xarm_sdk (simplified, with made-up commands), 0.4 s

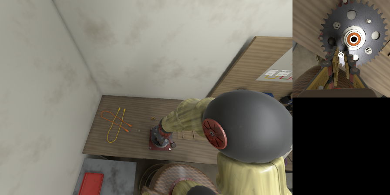R 284 193 135, -1 -1 -100, 81 -59 0, 11. Base. Camera 42 218 976, 53 20 -82, 35 -94 0
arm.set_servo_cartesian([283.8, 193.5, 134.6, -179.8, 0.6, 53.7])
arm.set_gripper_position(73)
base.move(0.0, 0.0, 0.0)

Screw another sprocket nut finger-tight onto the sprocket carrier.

arm.set_servo_cartesian([283.6, 194.9, 134.1, -180.1, 0.3, 53.1])
arm.set_gripper_position(139)
base.move(0.0, 0.1, 0.0)
